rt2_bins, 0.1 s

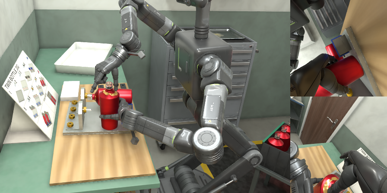R 466 124 234, 18 10 -98, 86 47 21, 71, tips 15 -11 123, 16 105 124, 6 44 74, -10 40 66, -22 39 59. L 444 81 97, 73 -62 -29, 66 75 3, 70, tips 15 1 125, 21 -84 126, 4 -84 126, -12 -84 122, -27 -90 108. Base. Camera 554 1194 762, -21 -86 -46, -98 21 5

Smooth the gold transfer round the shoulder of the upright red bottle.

0 129 130 128 128 128 128 65 128 128 128 128 128 128 128 128 128 128 128 128 128 128 128 128 128 128 128 128 128 109 128 128 128 128 128 128 128 128 128 128 128 128 128 128 128 128 128 128
